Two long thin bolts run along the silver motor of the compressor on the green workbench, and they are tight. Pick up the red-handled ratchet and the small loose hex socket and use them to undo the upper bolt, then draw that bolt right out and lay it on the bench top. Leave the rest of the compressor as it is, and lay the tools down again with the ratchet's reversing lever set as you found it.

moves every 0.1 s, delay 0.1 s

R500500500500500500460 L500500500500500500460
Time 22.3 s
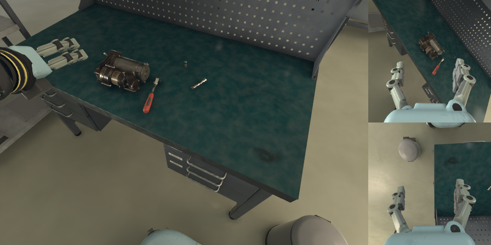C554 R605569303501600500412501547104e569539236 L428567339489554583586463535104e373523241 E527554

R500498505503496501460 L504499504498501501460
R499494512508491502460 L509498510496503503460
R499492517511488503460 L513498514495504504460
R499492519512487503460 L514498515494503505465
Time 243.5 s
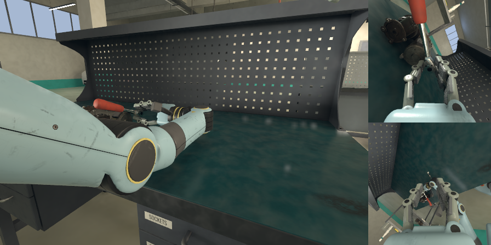C516 R578459359476587543519548414034e576455271 L464532402409501542528426562025e481526306 E526516

L499498499449501525500
L499498499449501525500
L499498499449501525500
L499498499449501525500
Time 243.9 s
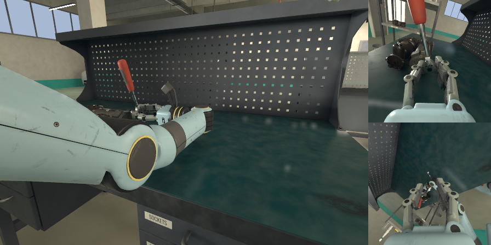C516 R578459359476587543519548414034e576455271 L464532402409501541541501591025e481526306 E526516

L499498499449502525500
L499498499450502525500
L499498499450501525500
L499498499450500525500
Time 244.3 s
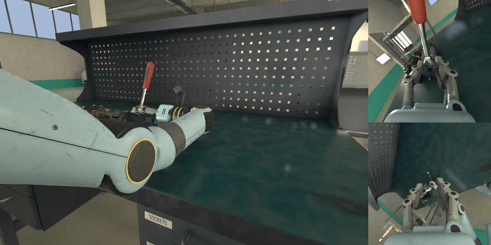C516 R578459359476587543519548414034e576455271 L464532402409500542528575560025e480527306 E526516

L499498499456500521500
L499498499491500504500
L499498499529500486500
L499498499547500478500
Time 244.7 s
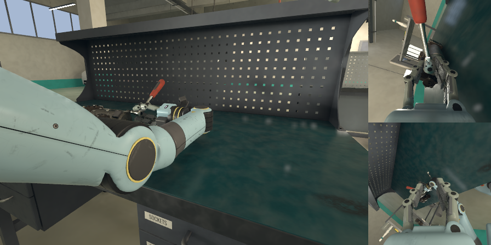C516 R578459359476587543519548414034e576455271 L464532402409501542523585548025e481526306 E526516

L499498499551500476500
L499498499551500476500
L499498499551499476500
L499499499551499476500
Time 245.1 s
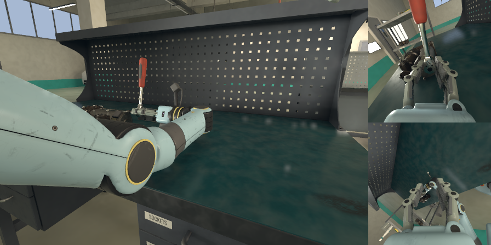C516 R578459359476587543519548414034e576455271 L464532402409500542542518589025e481527306 E526516

L499499499550500476500
L499499499550500476500
L499499499550499476500
L499499499550499476500
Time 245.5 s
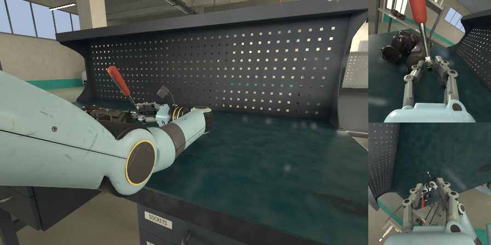C516 R578459359476587543519548414034e576455271 L464532402410500543534439572025e480527306 E526516

L499499499550499476500
L499499500549500476500
L499499500546500477500
L499499500529500485500
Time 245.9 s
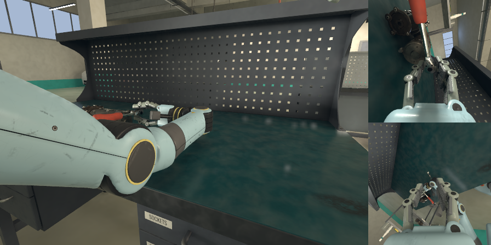C516 R578458359476587543519548414034e576455271 L464532402410500543504401509025e480527306 E526516

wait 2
L499499500499500500500
hold
L499499500496500502500
L499499500478500510500
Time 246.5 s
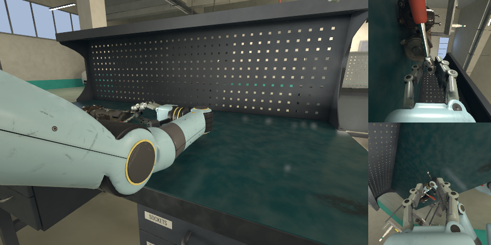C516 R578459359476587543519548414034e576455271 L463532402409500542500400500025e480527306 E526516

L499499500459500519500
L499499500451500524500
L499499500449500525500
L499499500448500525500
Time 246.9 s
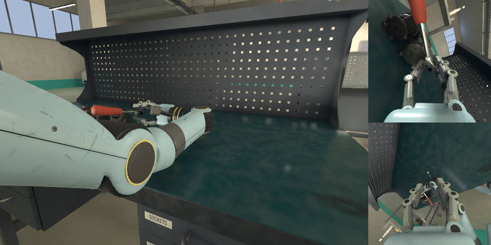C516 R578458359476587543519548414034e576455271 L464532402410500543525419554025e480527306 E526516

L499499500448500525500
L499499500449500525500
L499499500449499525500
L499499500449499525500
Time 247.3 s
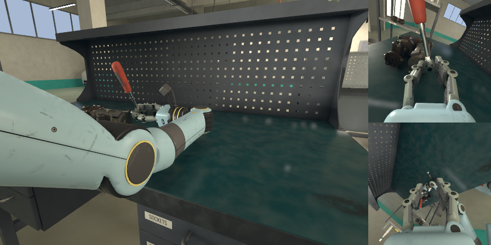C516 R578458359476587543519548414034e576455271 L464532402410500543543490590025e480527306 E526516

L499499499450500524500
L499499499450500524500
L499499499450500524500
L500499499450500524500
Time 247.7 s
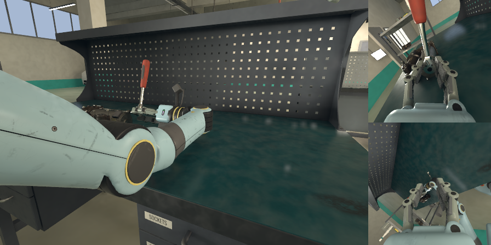C516 R578459359476587543519548414034e576455271 L463532402409500542531568566025e480527306 E526516

L500499499457500521500
L500499499492500504500
L499499499530499486500
L499499499548499478500
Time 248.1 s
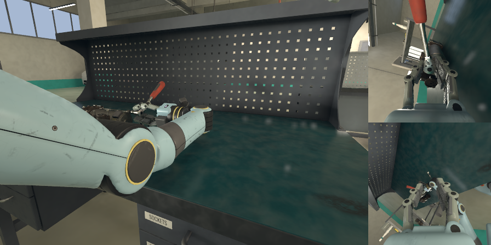C516 R578458359476587543519548414034e576455271 L464532402410501543519590540024e480527306 E526516

L499499499550499476500
L499499499550499476500
L500499500551499476500
L500499500551499476500
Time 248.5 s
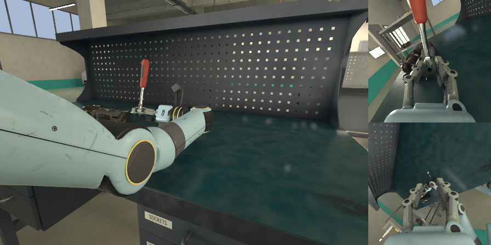C516 R578459359476587543519548414034e576455271 L463532402409500542541528587024e480527306 E526516

L500499500550500476500
L500499500550500476500
L500499500550500476500
L500499500550500476500
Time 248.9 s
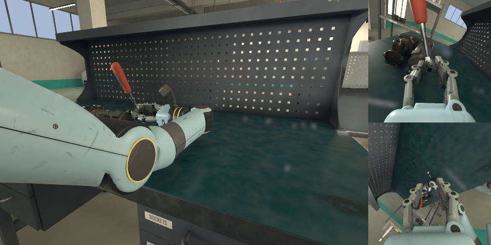C516 R578458359476587543519548414034e576455271 L463532402409500542535448577024e481526306 E526516

L500499500550500476500
L500499500550500477500
L500499500543500480500
L500498500508500496500
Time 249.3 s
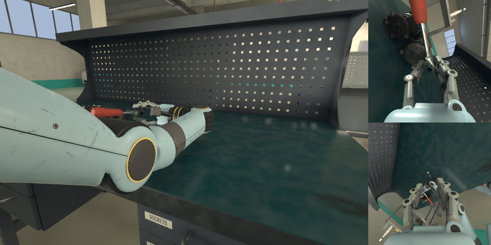C516 R578458359476587543519548414034e576455271 L463532402409500542508402518024e481526306 E526516

L500498500471500514500
L500498500453501523500
L500498500450501525500
L500498499450501525500
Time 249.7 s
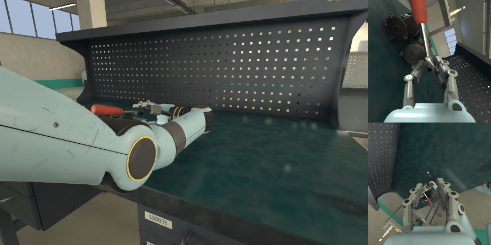C516 R578458359476587543519548414034e576455271 L463532402409501542525420555024e481527306 E526516

L500498499450500524500
L500499500450500524500
L500499500450501525500
L500498499450501524500
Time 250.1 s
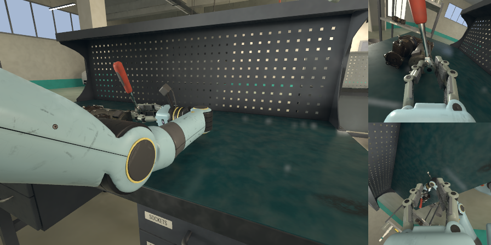C516 R578458359476587543519548414034e576455271 L463532402409500542541491591024e481526306 E526516

L500498499450501524500
L500499500450500524500
L501499500450500525500
L501499500450501524500
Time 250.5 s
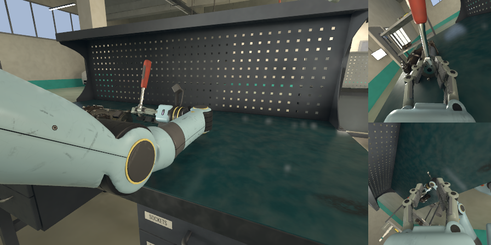C516 R578458359476587543519548414034e576455271 L463532402409500542531568567024e481526306 E526516

L500499499457501520500
L500500499492501504500
L500500499529500486500
L500500499547500477500
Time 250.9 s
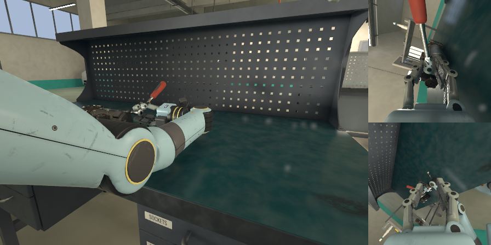C516 R578459359476587543519548414034e576455271 L463532402410500543518590540024e480527306 E526516

L500500499550500475500
L500500499551500475500
L501499499552499474500
L501499499553500474500
